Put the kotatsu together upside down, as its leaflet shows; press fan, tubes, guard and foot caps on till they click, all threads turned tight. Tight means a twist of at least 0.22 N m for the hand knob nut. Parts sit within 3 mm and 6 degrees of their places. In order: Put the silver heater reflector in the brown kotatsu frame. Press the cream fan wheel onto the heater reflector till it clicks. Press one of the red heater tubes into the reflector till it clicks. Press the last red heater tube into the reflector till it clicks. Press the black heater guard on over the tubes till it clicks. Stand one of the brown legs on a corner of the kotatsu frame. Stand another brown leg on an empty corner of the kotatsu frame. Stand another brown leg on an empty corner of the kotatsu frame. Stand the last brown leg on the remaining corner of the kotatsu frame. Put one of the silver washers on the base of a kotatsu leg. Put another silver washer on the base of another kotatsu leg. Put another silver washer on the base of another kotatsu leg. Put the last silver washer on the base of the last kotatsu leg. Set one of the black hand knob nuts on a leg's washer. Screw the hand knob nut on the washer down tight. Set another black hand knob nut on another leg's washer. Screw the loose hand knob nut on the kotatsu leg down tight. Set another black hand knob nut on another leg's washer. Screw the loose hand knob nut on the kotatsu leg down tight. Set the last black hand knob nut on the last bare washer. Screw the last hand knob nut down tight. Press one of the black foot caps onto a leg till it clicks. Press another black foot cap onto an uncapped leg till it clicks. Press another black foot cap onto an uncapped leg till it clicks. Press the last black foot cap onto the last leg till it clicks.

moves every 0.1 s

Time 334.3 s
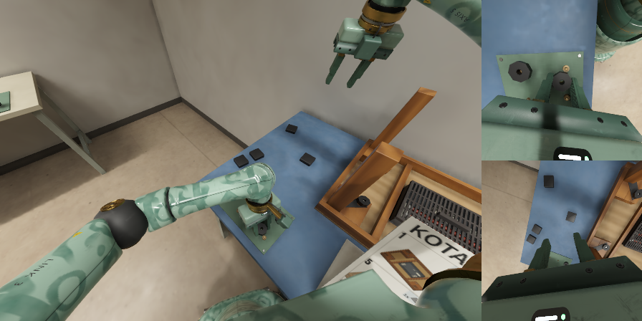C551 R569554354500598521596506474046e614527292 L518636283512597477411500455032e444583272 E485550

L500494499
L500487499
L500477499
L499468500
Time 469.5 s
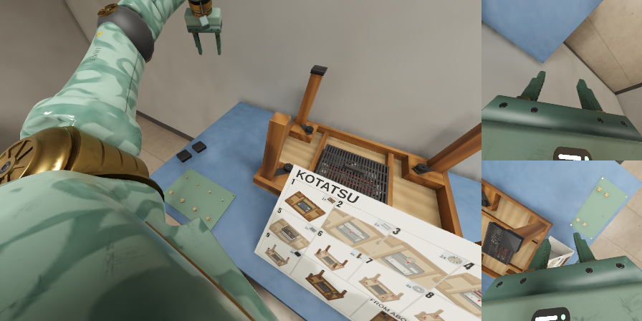C551 R647554224519598510521506402046e612527155 L473556424501595531400500504062e446524343 E548550

B498486572
B499487567
B499488558
B499490550
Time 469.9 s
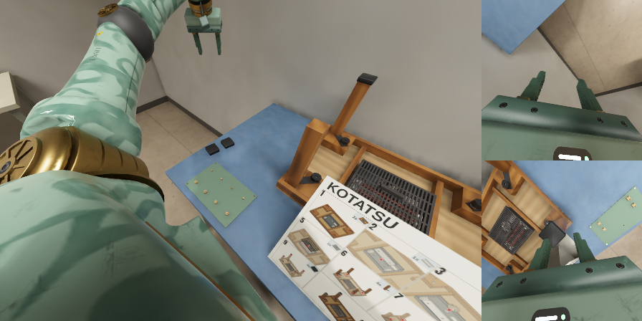C551 R647554224519598510521505402046e613527155 L473556424501595531400500504062e446524343 E548550

B498493539
B499495529
B500497516
hold
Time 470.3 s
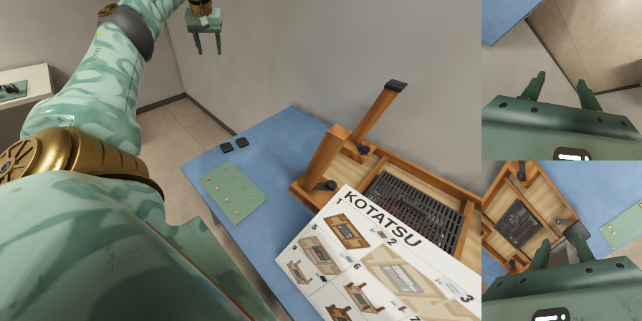C551 R647554224519598510521505402046e613527155 L473556424501595531400500504062e446524343 E548550

hold
hold
hold
hold
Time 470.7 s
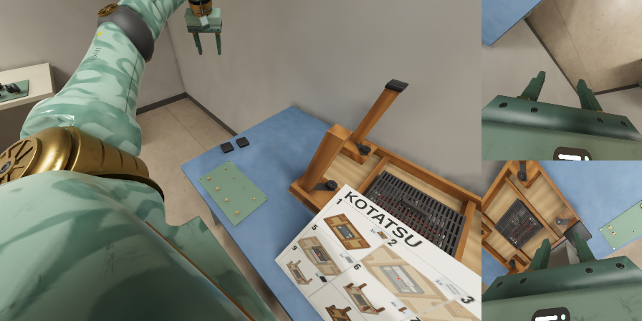C551 R647554224519598510521506402046e613527155 L473556424501595531400500504062e446524343 E548550

L504507495499498500500
L508517489498496500500
L515532480495493500500
L520544472493490499500
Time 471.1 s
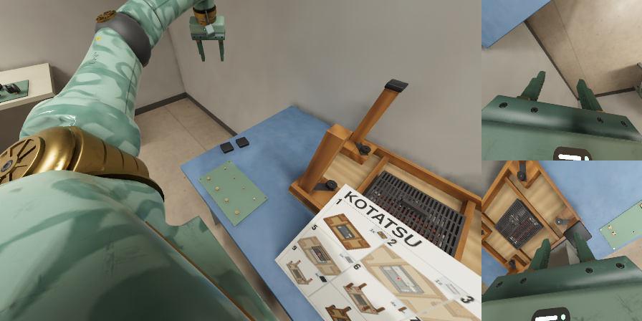C551 R647554224519598510521506402046e612527155 L477563420499596528400499499062e443527343 E548550

L525552467492488499500
L527555466491487499503
L528556465491487498500
L528557465491487497500e505512503
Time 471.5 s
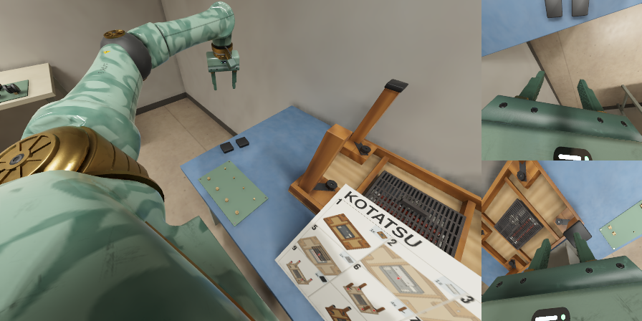C551 R647554224519598510521506402046e612527155 L487585406496598517402499481065e441534344 E548550

L527556465492487497500
L528555465492487497500
L527553466492487497500
L525551470492489496500
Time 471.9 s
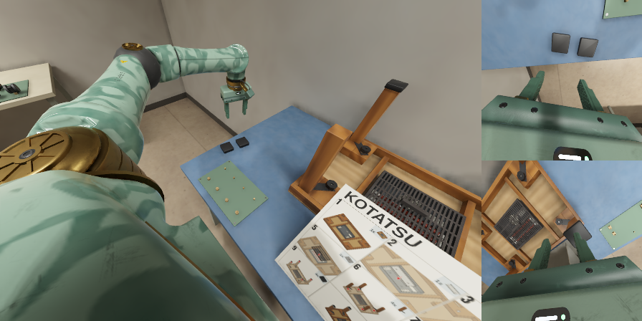C551 R647554224519598510521506402046e612527155 L498608392497600505407499463065e445540345 E548550

L518548479495492497500
L511545487497495498500
L505535494e509511500
L501525498
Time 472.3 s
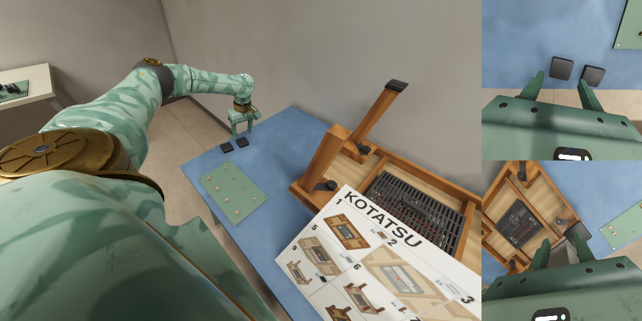C551 R647554224519598510521506402046e612527155 L504627386499600500411499455065e450547345 E548550

L500512500
hold
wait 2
L499499500
hold
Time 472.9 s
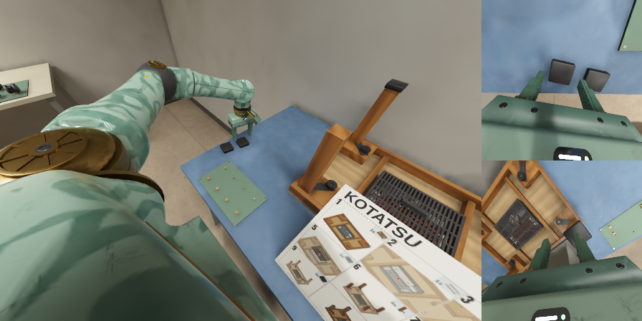C551 R647554224519598510521506402046e612527155 L504630386500600500411500455065e450548345 E548550

L498499500
hold
hold
hold
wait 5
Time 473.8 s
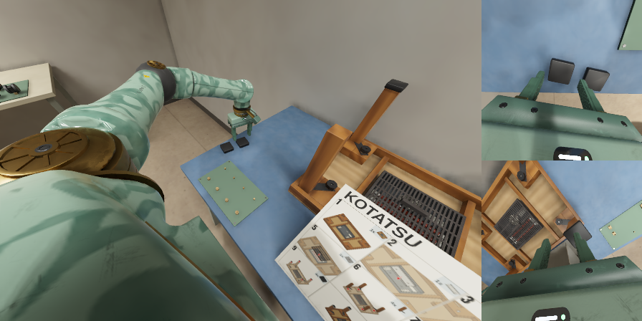C551 R647554224519598510521506402046e612527155 L503630386500600500411500455065e450548345 E548550

L501507499
L502514499
L502519500
L501519500500499499500
